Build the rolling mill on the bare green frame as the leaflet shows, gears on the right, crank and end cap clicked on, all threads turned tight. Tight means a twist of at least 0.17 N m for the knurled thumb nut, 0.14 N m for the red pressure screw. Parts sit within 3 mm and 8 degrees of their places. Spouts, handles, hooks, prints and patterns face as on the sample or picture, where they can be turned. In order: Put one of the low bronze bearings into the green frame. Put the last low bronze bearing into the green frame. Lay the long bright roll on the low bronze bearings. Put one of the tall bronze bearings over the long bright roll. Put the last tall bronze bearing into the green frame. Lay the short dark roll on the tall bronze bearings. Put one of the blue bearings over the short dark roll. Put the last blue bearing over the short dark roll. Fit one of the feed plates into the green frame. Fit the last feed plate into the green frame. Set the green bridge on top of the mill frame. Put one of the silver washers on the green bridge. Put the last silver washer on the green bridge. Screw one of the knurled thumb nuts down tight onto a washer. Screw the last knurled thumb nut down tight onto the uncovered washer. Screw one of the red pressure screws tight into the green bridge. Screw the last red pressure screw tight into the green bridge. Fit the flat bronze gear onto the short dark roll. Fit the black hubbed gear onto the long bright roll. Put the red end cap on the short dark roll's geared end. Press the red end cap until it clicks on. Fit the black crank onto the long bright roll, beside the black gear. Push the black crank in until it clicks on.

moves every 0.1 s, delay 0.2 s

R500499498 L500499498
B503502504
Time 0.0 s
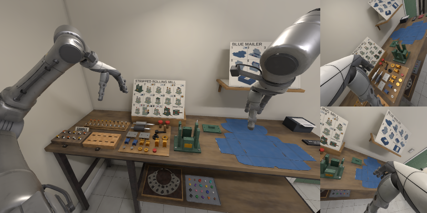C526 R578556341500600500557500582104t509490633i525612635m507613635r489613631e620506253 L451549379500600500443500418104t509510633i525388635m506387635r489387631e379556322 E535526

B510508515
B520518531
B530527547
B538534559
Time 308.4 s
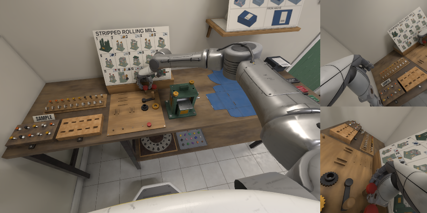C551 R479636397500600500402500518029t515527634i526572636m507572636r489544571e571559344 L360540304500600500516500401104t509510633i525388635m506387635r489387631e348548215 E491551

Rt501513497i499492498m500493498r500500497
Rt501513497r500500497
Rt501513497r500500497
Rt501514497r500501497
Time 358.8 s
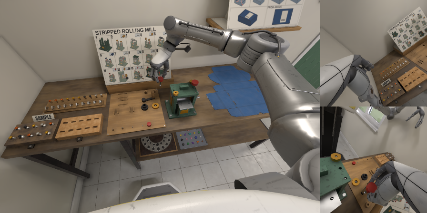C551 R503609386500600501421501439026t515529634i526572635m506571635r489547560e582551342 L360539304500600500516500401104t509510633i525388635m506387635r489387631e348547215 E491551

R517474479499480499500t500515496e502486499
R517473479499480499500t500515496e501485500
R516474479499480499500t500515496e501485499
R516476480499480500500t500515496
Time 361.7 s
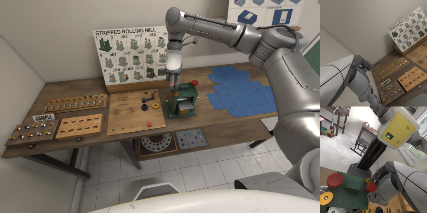C551 R520601364501600500483500402026t515529634i526572635m506571635r489547560e590547340 L360540305500600500516500401104t509510633i525388635m506387635r489387631e348547215 E491551

R502499499500554501500t499524492e544496480
R503500499500559501500t499524492
R502499499500559501500t499523493e546486472
R502500499501559501500t499523493
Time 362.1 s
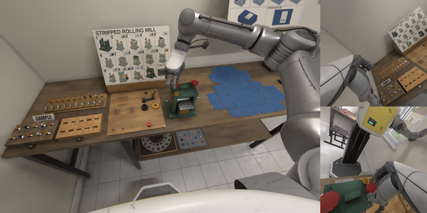C551 R520601364501600501437501422025t515529634i526571636m507570635r489547560e602547335 L360540304500600500516500401104t509510633i525388635m506387635r489387631e348547215 E491551

R502500499501557501500t499523493i498488496
R502500499501554501500t498523493
R502500498500551501500t498523493
R501500497500550501500t498523493e512519491
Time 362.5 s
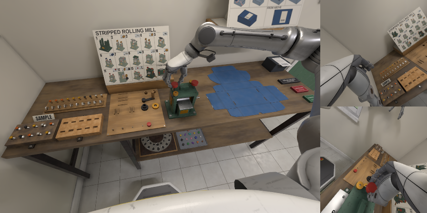C551 R520601365502600500400502493025t515529634i526571636m507570635r489547560e618540325 L360540305500600500516500401104t509510633i525388635m506387635r489387631e347547215 E491551

R501499498501551501500t498523493
R501499498502554501500t498523493
R500499498501557501500t498523493
R500499499501558500500t498523493
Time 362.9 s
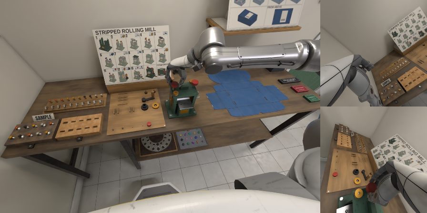C551 R520600365501600499415502552025t515529634i526571635m507570635r489547560e624544320 L360539305500600500516500401104t509510633i525388635m506387635r489387631e348547215 E491551

R500499499501557500500t498523493
R500499499501541499500t498523493
R500499499501519499500t498523493
Rt498523493
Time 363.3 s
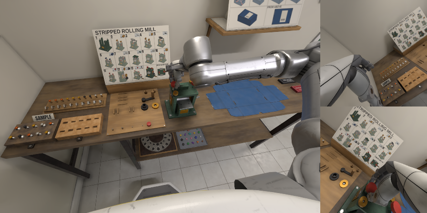C551 R520600365499600499487501599025t515529634i526571635m507570635r489547560e613551329 L360539305500600500516500401104t509510633i525388635m506387635r489387631e347547215 E491551

Rt498523493
Rt498523493
Rt498523493
R501499500500492500500t498514496i499493498m500494498
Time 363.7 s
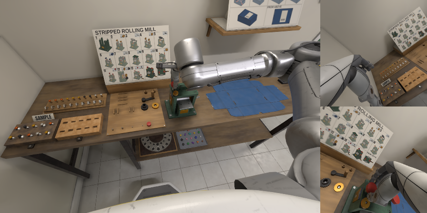C551 R520600364500600500503500600025t515529634i526571635m507570635r489547560e609553332 L360539305500600500516500401104t509510633i525388635m506387635r489387631e347547215 E491551

R500499500500470500500t500502500i500499500m500499500
R500499499500451500500t500499500i500501500m500501500
R501500498500442501500e537485472 Le500498501
R501500498500442501500i500501500m500501500
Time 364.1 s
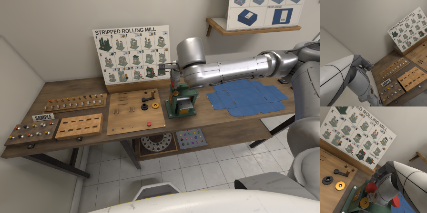C551 R520600365501600500487500599027t515528634i526571635m507570635r489547560e613552329 L360539305500600500516500401104t509510633i525388635m506387635r489387631e348547215 E491551

R501499499499445501500t500499500i500501500m500501500
R501499499499448501500t499497500i500504500m500504500e504472495
R501498500499450502500t499496500i500505500m500505500r500498504
R502498500500451501500t500498500i500503500r500499505e487497511
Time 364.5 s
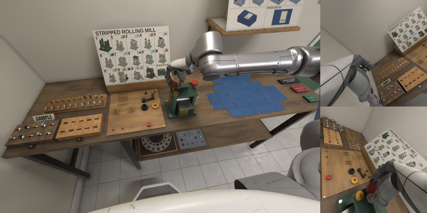C551 R519601364502600500420502560030t515527634i526573636m507573636r489547560e623545321 L360540305500600500516500401104t509510633i525388635m506387635r489387631e347548215 E491551

R501498499499448501500m500501500r500499506
R500499498499444501500t500502500i500499500r500498508
R499499498498441501500t501505500i500495500m500495500
R499499497499441500500t501506500i500494500m500494500
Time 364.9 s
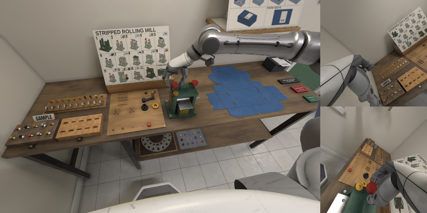C551 R520601365501600501400501494038t514524634i526578636m507578636r489546565e619542324 L360540305500600500516500401104t509510633i525388635m506387635r489387631e347548216 E491551

R500499497499440499500t501505500i500494500m500494500e448510530
R501499497499440499500t500499500i499499500m500494500
R501499498499440498500t500506499i499496499m500497499r500500499e446501524
R501499499500441498500t501516496i499492498m500494497r500500497e449496520
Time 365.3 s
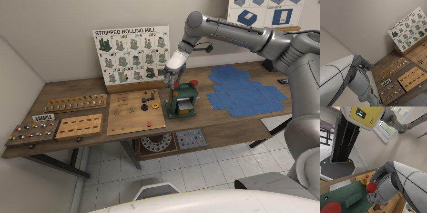C551 R520601364499600501437500423029t515528635i526573636m507573636r489544572e603548335 L360540305500600500516500401104t509510633i525388635m506387635r489387631e347547215 E491551

R501499499500470498500t502525493i499489497m500491496
R501499498500514499500t502523493i498488497m500490496r500500497
R502499498500546499500t502524492i498487496m500489495r500500497e531497489
R503499498500557500500t502524493m499489496r500500497
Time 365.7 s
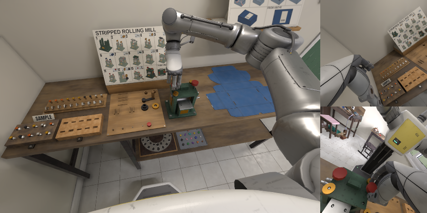C551 R520601364499600501501501400027t515529634i526572636m507572636r489544569e587547341 L360540304500600500516500401104t509510633i525388635m506387635r489387631e348547215 E491551

R502499498500559500500t502524493r500500497e548492477
R501499498500559501500t502524493r500501497
R501499499500559501500t502524492r500501497
R502499499500559501500t502524492r500501497e541482471
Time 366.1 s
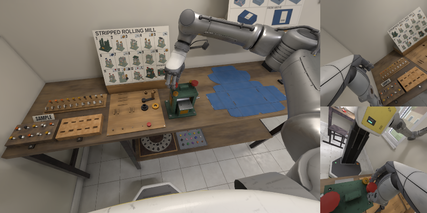C551 R519601364501600501436501423026t515529634i526571635m506571635r489544565e602545335 L360540304500600500516500401104t509510633i525388635m506387635r489387631e347548215 E491551

R502499499500557501500t502524492i498488497
R501499499501552501500t502524493m500489496r500501498
R501499499501548501500t502523493
R500499498501548501500t502523493r500502499e512522492
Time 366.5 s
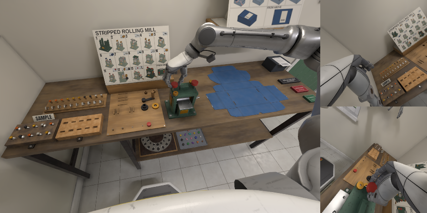C551 R520601365502600500400502495025t515530634i526572636m506571635r489545562e618538324 L360539305500600500516500401104t509510633i525388635m506387635r489387631e347547216 E491551

R501499498501550501500t502524492
R501499499501554501500t502524492
R501499499501557501500t502524492
R500499499501559500500t502524493
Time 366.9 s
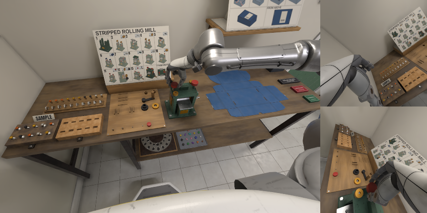C551 R520601364501600499420501559026t515529634i526571636m506571635r489547560e624544320 L360540305500600500516500401104t509510633i525388635m506387635r489387631e347547215 E491551

R500499500501558499500t502524493e456511532
R501499500501541499500t502524493
Rt502524492e482496512
R502498499500504499500t502525492m500490496
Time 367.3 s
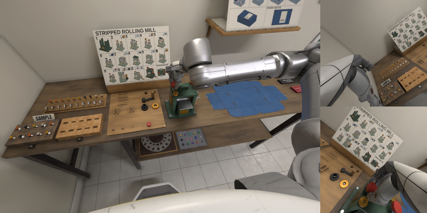C551 R520601364499600500487500599026t515529634i526571636m506571635r489547560e613551329 L360540305500600500516500401104t509510633i525388635m506387635r489387631e347547216 E491551

Rt502525492
Rt502523493i498489496m500491496
R501499500500499499500t501515496i498493498m500494498
R501499500500482499500t500506499i499497499m500497499
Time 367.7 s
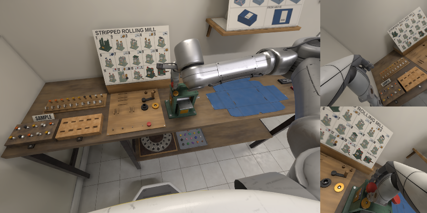C551 R520601364499600500504500600026t515529634i526571636m507571635r489547560e609550331 L360539305500600500516500401104t509510633i525388635m506387635r489387631e347547216 E491551

R501499499500459500500t500501500i500500501m499500500
R501499499500445500500t500501500i501501500m500501500
R502500498500441501500t500500499
R501499499500443501500i500501500m501501500e522478481
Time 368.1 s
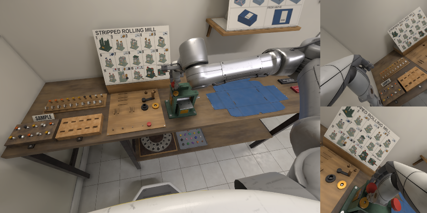C551 R520601364501600500478500598028t515527635i526571636m506571636r489547560e615549328 L360539305500600500516500401104t509510633i525388635m506387635r489387631e348547216 E491551

R501499499499447501500t500498500i500502500m500502500e508471491
R501499499499451501500t499495500i499506499m500505499r500499502
R501499500499452501500t499497500i499504499m500505499r500497506
R501499500500453501500t500499500m500503500r500497507
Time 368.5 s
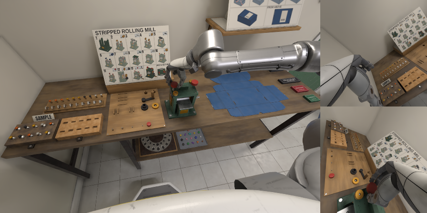C551 R520601364502600500415502553031t515526634i527574636m507574636r489547560e623541320 L360539305500600500516500401104t509510633i525388635m506387635r489387631e347547216 E491551

R500498499499449501500r500498507
R500498498499444501500t500502500m500499500r500499506
R499499497498440500500t501505500i500496500m500496500
R499499497499440500500t501505500m500495500
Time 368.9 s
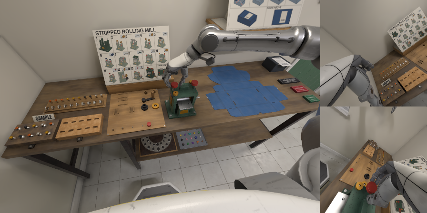C551 R520601365501600501401501488038t514524634i526578635m506578635r489544568e618539325 L360540305500600500516500401104t509510633i525388635m506387635r489387631e347547216 E491551

R500499497499440499500t501505500i500496500m500495500
R501499497499440499500t501504500i500496500m500495500e446506526
R500499498499440499500t500503499i500499500m500498499
R500499498499446499500t501512497i499496499m500495498r500501498e453496516 Le500498499
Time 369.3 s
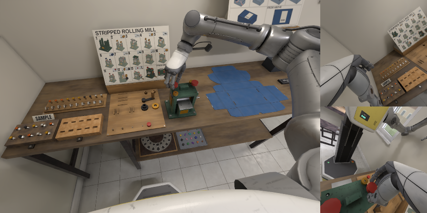C551 R520601364499600501442501419030t515528634i526574635m506574636r489543571e601546335 L360540305500600500516500401104t509510633i525388635m506387635r489387631e347547215 E491551

R501499498499482498500t502520494i499492498m500491496r500500497
R501499498500525498500t502523493i499491497m500490496r500500497
R502499498500551500500t502523493i499490497m500489496r500500497e536495487
R502499498500558501500t502520494i498491498m500491497r500500497
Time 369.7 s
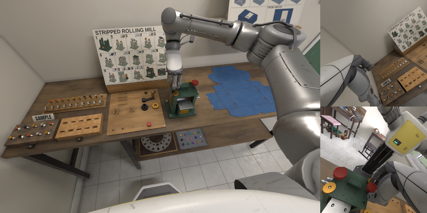C551 R520601364500600500500500400027t515529634i526573635m507572635r489544570e587545341 L360539304500600500516500401104t509510633i525388635m506387635r489387631e348547215 E491551

R502499498500560500500t502522494m500490497r500500497
R501499498500560500500t502523493i498490498r500500497e548489473
R501499498500559501500t502523493r500501497
R501499499501558501500t502523493r500501497
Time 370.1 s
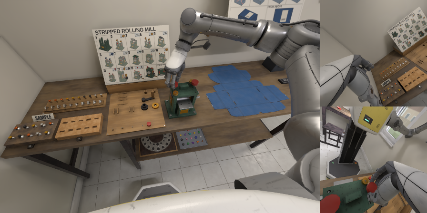C551 R520600364501600501431501428026t515530634i526572635m507572635r489544566e603542334 L360539304500600500516500401104t509510633i525388635m506387635r489387631e347547215 E491551

R501499499501554501500t502522493r500501497e528480476
R501499499501549502500t502522493m499489496r500501498
R501500499501547502500t502522493e516500486
R500500498501547501500t502522493r500502499e513525493
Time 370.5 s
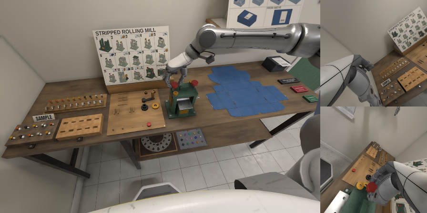C551 R520601365502600500400502491026t515530634i526572635m507572635r489545562e618536324 L360540305500600500516500401104t509510633i525388635m506387635r489387631e347547215 E491551

R500499499501549501500t502522493
R501499500501553501500t502523493
R500499500501557500500t502522493
R500499500500559500500t502522493m500490496
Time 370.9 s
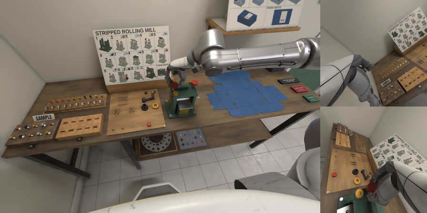C551 R520601364501600500421501562026t515530634i526572635m506572635r489547560e623541320 L360540305500600500516500401104t509510633i525388635m506387635r489387631e347547215 E491551

R501499500501554500500t501518495i499492498m500492497
R501499500501517499500t500507498i500497499m500497499e486503512
R501499500500474499500t500501500i500501500m500501500
R502499499500448499500t500501500
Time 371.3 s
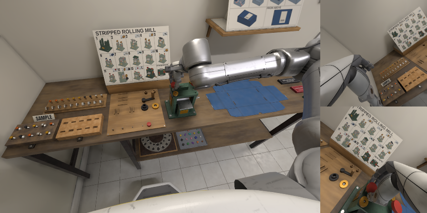C551 R520601364499600500488500599026t515529634i526572635m507572635r489547560e613549329 L360540305500600500516500401104t509510633i525388635m506387635r489387631e347547215 E491551

R503499499500442500500t500501500i500502500m500501500e529483476
R502500499500444500500t500500499i500502500m500501500
R500499500500447501500t500498500i500502500m500503500e504471493
R500499500500450501500t499496500i500504500m500504500
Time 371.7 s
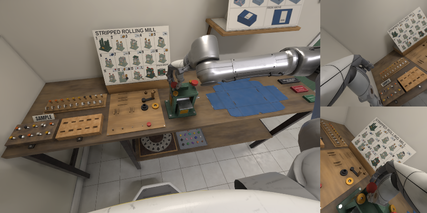C551 R519601364501600500440501580030t515528634i526574636m507573635r489547560e621545322 L360539305500600500516500401104t509510633i525388635m506387635r489387631e347547215 E491551

R501498501500452501500i500503500
R501498500499452501500i500501500m500501500r500499503e483504515
R500498499499448500500r500499505
R500498498499443500500t500503500i500498500m500498500r500497511
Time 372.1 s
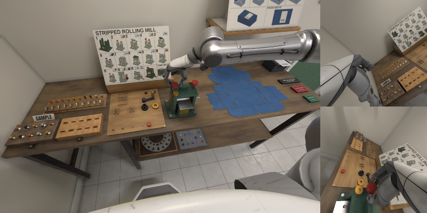C551 R520601365501600501402501521037t514525634i526578636m507577635r489547560e622536321 L360540305500600500516500401104t509510633i525388635m506387635r489387631e348547215 E491551

R499498497499440501500t501505500i500495500m500495500
R499499497498439500500t501505500i500494500m500495500e450515531
R499498497498440500500t501504500i500494500m500499500r500500501
R500498498499440499500t500501500i500499500m500499500
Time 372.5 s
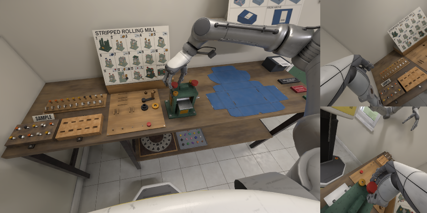C551 R520601365500600502415501448033t515527634i526576636m507575635r489544570e610543330 L360539305500600500516500401104t509510633i525388635m506387635r489387631e347547215 E491551

R501498498499440499500t501509498i499496499m500495498r500500498e447503522
R500499498499447499500t502518495i498492498m500491497r500500497
R500498498499485500500t502523493i498489497m500489496r500500497e484492505
R500499497500528500500t502522493r500500497
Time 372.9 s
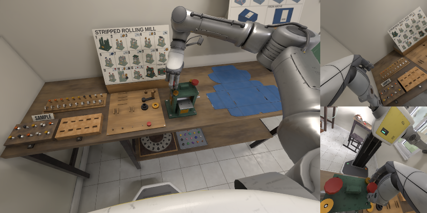C551 R520601364500600501481501402028t515529634i526573636m506574636r489544571e591546340 L360539304500600500516500401104t509510633i525388635m506387635r489387631e348547215 E491551

R501498497500553500500t502522493r500500497
R501498498499558501500t501518495i499493498m500492497r500500497e544494481
R500498499500559501500t501521494i499492498m500491497r500500497
R500498499500559501500t502522493i499491497m500490496r500501497
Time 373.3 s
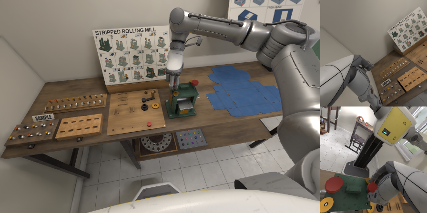C551 R520601364501600501464501407026t515530634i526571635m507572635r489544567e595544338 L360539304500600500516500401104t509510633i525388635m506387635r489387631e348547215 E491551

R500499499501559501500t502521493r500501497e542482472
R501499500501558501500t502521493r500501497
R501499500501554501500t501521493
R500499500501548502500t501521493r500501498
